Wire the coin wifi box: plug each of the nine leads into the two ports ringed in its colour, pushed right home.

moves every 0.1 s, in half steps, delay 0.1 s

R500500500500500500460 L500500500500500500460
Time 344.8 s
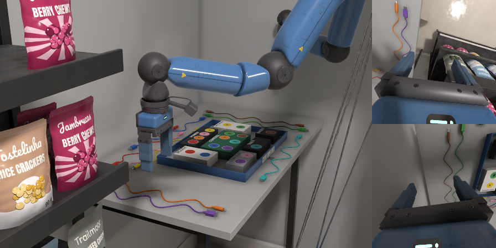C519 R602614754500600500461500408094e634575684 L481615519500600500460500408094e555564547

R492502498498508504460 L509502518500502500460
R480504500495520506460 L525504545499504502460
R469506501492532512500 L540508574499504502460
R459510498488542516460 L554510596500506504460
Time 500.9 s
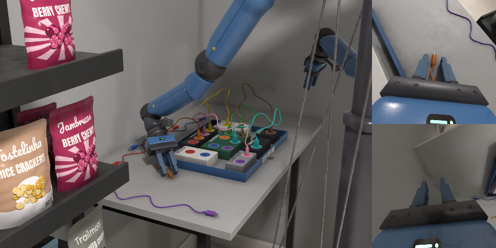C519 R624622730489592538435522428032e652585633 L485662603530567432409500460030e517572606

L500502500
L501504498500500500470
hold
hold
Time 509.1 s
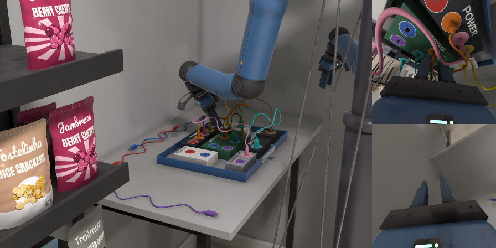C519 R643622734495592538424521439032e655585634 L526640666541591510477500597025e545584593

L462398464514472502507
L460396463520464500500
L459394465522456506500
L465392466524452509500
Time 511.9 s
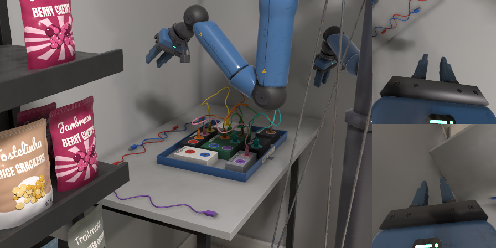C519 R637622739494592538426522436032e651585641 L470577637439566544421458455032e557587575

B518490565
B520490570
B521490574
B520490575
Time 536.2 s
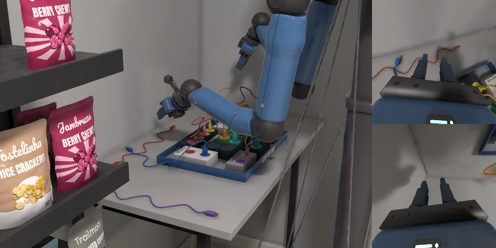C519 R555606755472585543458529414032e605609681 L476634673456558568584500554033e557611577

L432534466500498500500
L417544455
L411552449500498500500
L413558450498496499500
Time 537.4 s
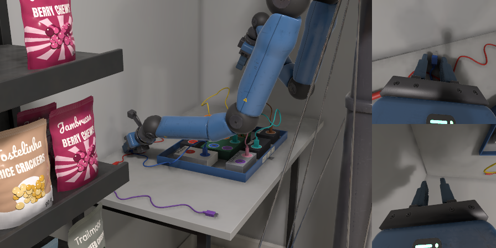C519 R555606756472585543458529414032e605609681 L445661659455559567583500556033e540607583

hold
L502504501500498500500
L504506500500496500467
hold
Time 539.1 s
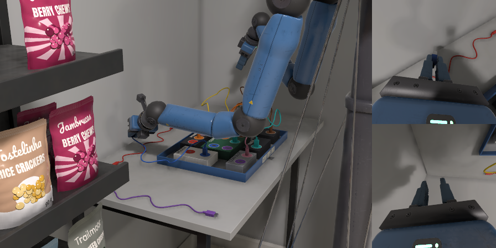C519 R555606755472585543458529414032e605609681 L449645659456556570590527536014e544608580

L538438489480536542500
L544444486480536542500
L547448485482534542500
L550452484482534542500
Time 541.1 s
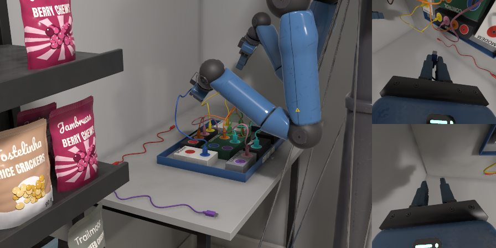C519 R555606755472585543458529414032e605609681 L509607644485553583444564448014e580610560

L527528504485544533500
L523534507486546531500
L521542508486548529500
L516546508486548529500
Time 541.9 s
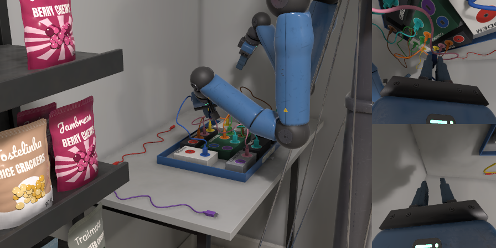C519 R555606755472585543458529414032e605609681 L519626647515571569402517504014e572611564

L511554496489550524500
L509548495492546523500
L506546496493540519500
L505544498495526511500
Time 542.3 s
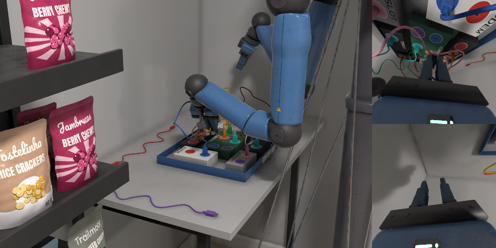C519 R555606755472585543458529414032e605609681 L521638647525579555408502539014e568611567

L504540495496510503500
L502524496
hold
hold
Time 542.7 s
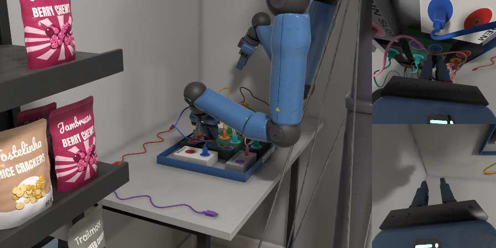C519 R555606755472585543458529414032e605609681 L522645646528581552412500547014e567611567

hold
hold
L502506501
L501512503
L499514502499502502500
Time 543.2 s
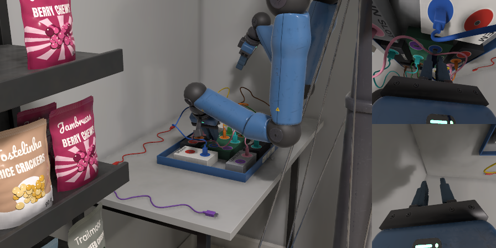C519 R555606756472585543458529414032e605609681 L522645646528581552411500546014e567611567

L498512499
L501512498
L501512498
L500510500
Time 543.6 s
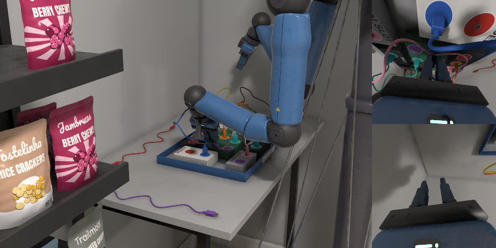C519 R555605755471585543458529414032e605609681 L522648646527581551412500547014e568611567

hold
hold
hold
hold
L498514499497500501500
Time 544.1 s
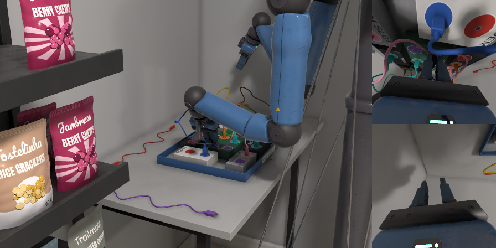C519 R555606755471585543458529414032e605609681 L522649646528581552412500547014e568611567

L499524497
L499524497496498503500
L499522497
hold
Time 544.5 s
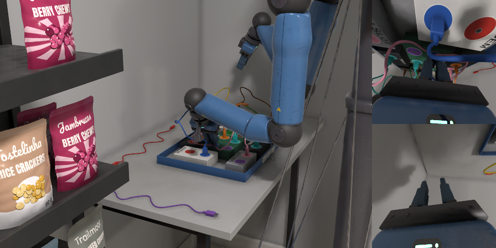C519 R556605755471585543458529414032e605609681 L522650646527581552412499547014e568611567

hold
L499514497496500500500
L499506497
L500502500
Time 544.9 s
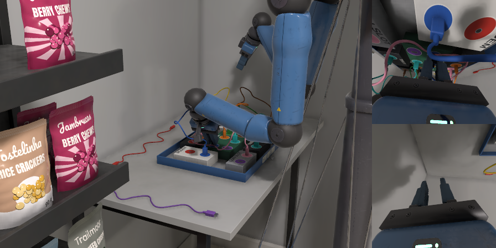C519 R556606755471585543458529414032e605609681 L522650646527581552412499547014e568611567

L500498500
hold
L498498499500500500500
hold
hold
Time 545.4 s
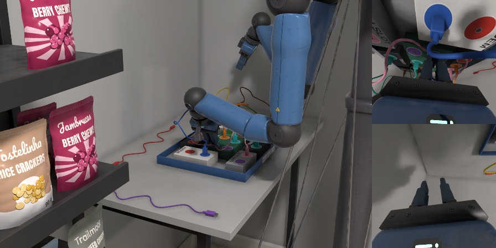C519 R555605756471585543458529414032e604609681 L522650646527582551412500547014e568612567

L501500498
L501502498500500500514
hold
hold
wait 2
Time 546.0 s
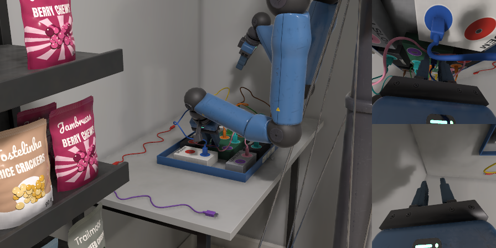C519 R555606755472585543458529414032e605609681 L522650646527582551412500547028e568611567

hold
R504502502 L500498500
R524514509505506503500 L498484495491500505500
R549528519509514504500 L494470489482500509500
R567536527512520508500 L493466486471500515500
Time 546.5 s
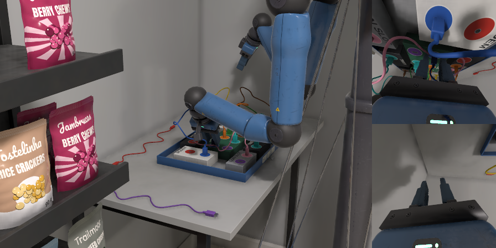C519 R557607756472585545456530416032e606610679 L521649646526583548412500547028e567611567

R576542531514522509500 L493464486465500519500
R567538527514518507500 L495438478476496524500
R549528519511514505500 L497408468494492528500
R527514508505508503500 L495394469512490535500
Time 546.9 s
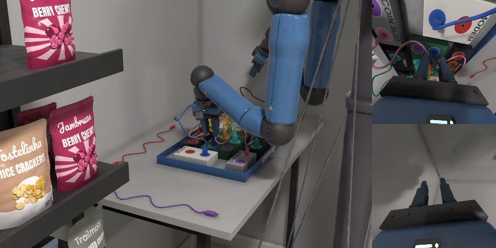C519 R571615762474579555443534425032e615611667 L520641643515594531412499547028e564611570

L486390478522488539503
L461398495522490533500
L433410511522494524500
L417414521519498520500
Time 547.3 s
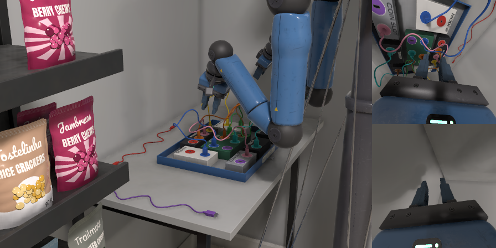C519 R576617763476576560439536429032e616611664 L516615637485590542412468536028e567611567

L416412524517500519500
L415412522515498520500
L414414515511496523500
L405426510504494524500
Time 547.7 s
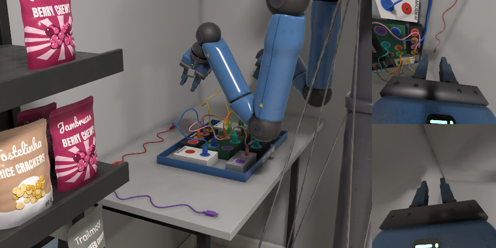C519 R576618764476577560439536429032e616612664 L497596642471580553418451530031e553610578

L396450509492492523500
L392494504474488517500
L394534499459486512500
L411560491449484505500
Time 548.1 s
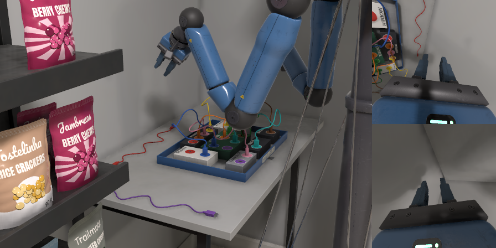C519 R576617764476577560439536429032e616611664 L474586644456578545425441529031e538605589

L428572484445484500500
L440572481442484497500
L448570480442484497500
L450570479442486497500
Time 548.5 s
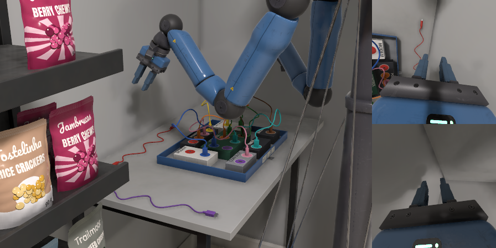C519 R576617764476577560439536429032e616611664 L457600641452588505421455542031e531600598

L454568476442486497500
L456566475442486497500
L457564473442488497500
L463558471446492497500
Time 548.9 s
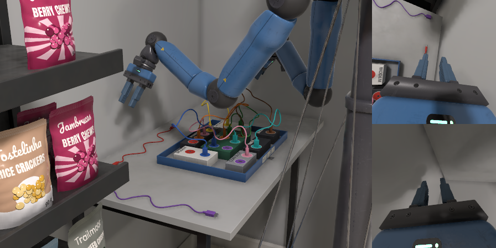C519 R576617764476577560439536429032e616611664 L447613636456584467416474548031e525593606

L472552471453494498500
L479540475463496498500
L487528481471500500500
L494516489485500499500
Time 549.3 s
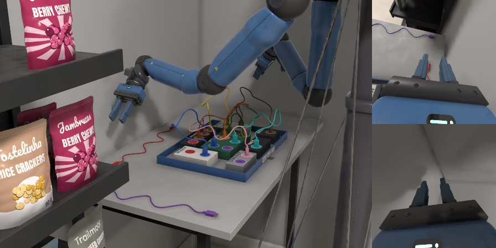C519 R576617764476577560439536429032e616611664 L438625630461564433412497548031e518584614

hold
hold
hold
hold
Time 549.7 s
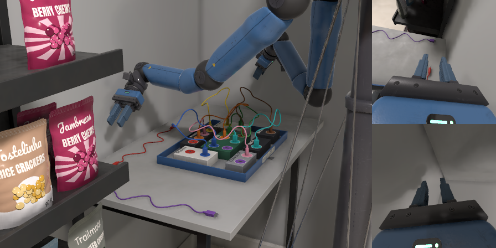C519 R576617764476577560439536429032e616611664 L437627628462559429412500548031e517582615

R500506500e500508500 L500508500e502510501
R500520500e500522500 L500522500e500524500
R500536500e500536500 L500536500e500536500
R500546500e502542496 L500546500e500540500
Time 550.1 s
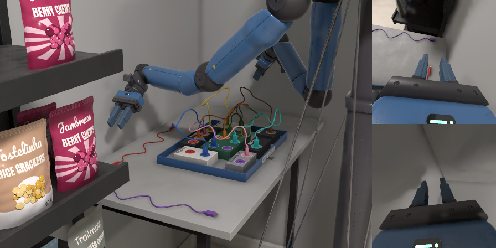C519 R576620764476577560439536429032e616614664 L437630628461559429412500548031e517585615

R500552500e503542495 L500550500e499540502
R500548500e502540496 L500546500e500540500
R500538500e500540500 L500540500e500540500
R500536500e500540500 L500538500e502540501
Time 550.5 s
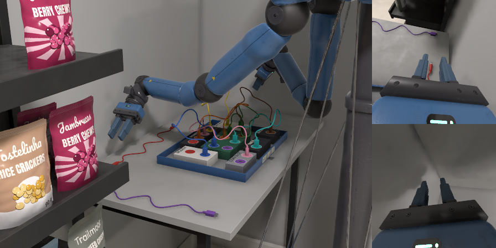C519 R576631764476577559439536429032e616623663 L437641628462559429412500548031e517594615

R500538500e500540500 L500538500e502540501
R500540500e500540500 L500538500e502542501
R500534500e499540502 L500534500e503542499
R500522500e497536507 L500522500e503540499
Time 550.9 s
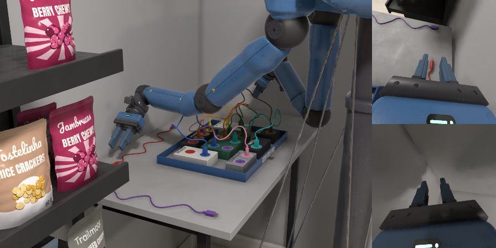C519 R576640764476577560439536429032e616632663 L437649628461559429412500548031e517603615

hold
hold
hold
hold
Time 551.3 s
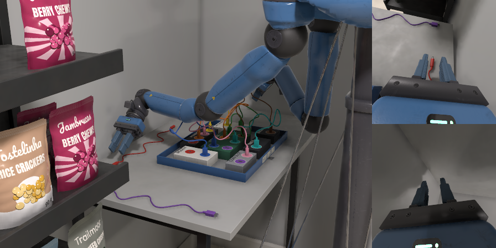C519 R575642764476577560439536429032e616637664 L437652628461559429412500548031e517608615

hold
L499512497
L498524495
L497532492
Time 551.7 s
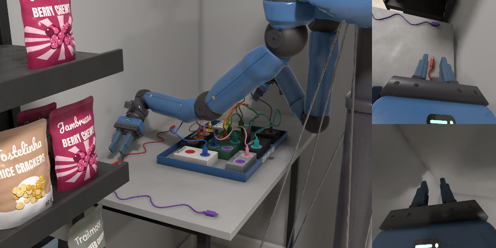C519 R576642764476577560439536429032e616637664 L437652628461559429412500548031e517607615

L495534491499498502500
L496528494
L499520497500500500500
L500514500
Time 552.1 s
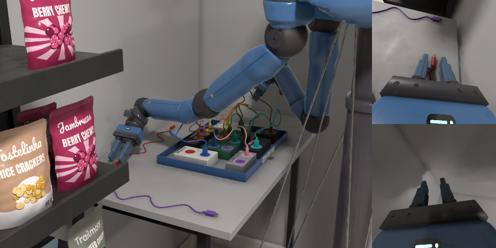C519 R576642764476577560439536429032e616637664 L436660627462558428412500547031e515605616

L500508500
hold
hold
R500500500 L500504500501500498469
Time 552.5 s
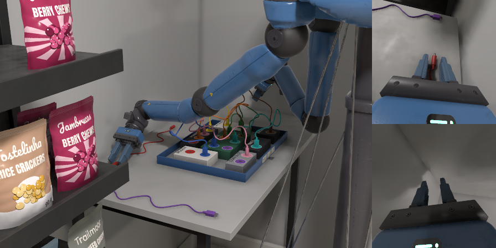C519 R576642764476577560439536429032e616637664 L436662626462558428412500547031e514604616

hold
hold
hold
L500504500500500500500
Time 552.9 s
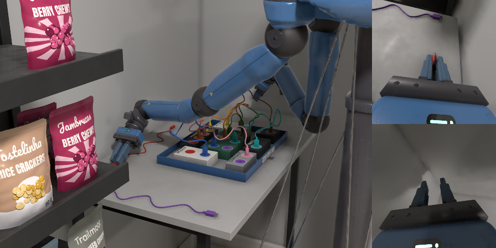C519 R576642764476577560439536429032e616637664 L436662627462558428412500547011e514604616

hold
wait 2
R498496499 L500500500
R498484499e501484498 L500490500e501486498
R500470500e501466498 L499472497e500466500
